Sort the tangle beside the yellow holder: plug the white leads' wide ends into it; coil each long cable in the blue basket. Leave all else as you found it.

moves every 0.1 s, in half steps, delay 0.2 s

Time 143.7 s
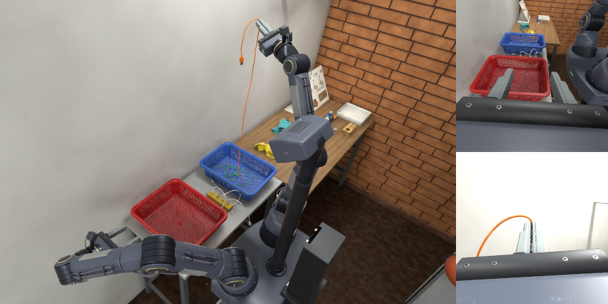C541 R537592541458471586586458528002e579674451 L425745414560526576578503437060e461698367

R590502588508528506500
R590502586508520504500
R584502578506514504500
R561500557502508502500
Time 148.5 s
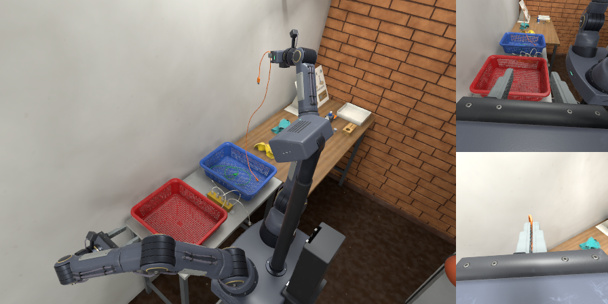C541 R553642575460541582590504543002e584672471 L425745414560526576578503437060e461698367

R488568501477488473500
R490568500477486473500
R492570500479484471500
R492570500479482471500
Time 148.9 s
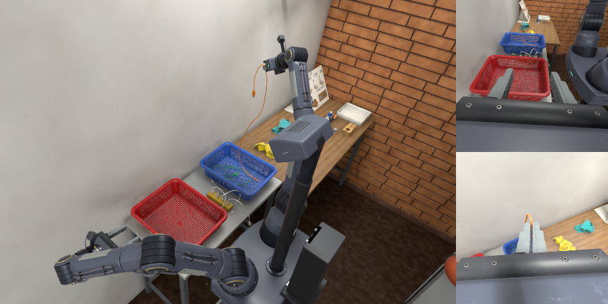C541 R549658575464563569586493551002e582673478 L425745414560526576578503437060e461698367

R492570500479480471500
R492572500481478471500
R492570498481476471500
R494568498479476473500
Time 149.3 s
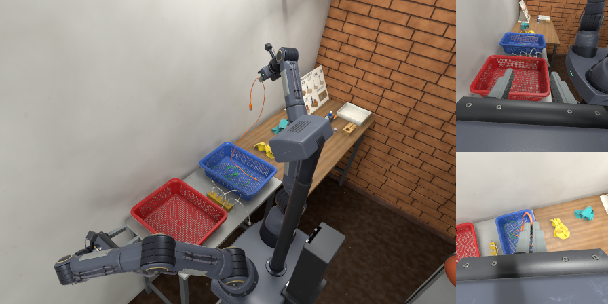C541 R547674576471580553574484565002e577674484 L425745414560526576578503437060e461698367

R494568500479474475500
R494570500479468475500
R494570500481460475500
R494570500481454475500
